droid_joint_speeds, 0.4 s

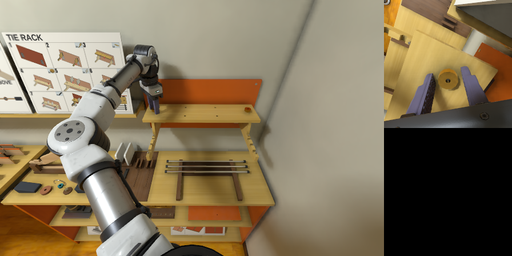R joints -49 103 80 66 -97 -105 33, 835 170 371, 0 2 -100, 78 62 1, 40. Torso joints 684. Base. Head 0 39. Camera 256 0 731, 78 0 -63, 0 -100 0

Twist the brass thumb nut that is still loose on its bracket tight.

[-0.01, 0.07, 0.10, 0.00, -0.10, 0.07, -2.04, 0.65, -0.002, 0.000, 0.000, 0.000, 0.00, 0.00]
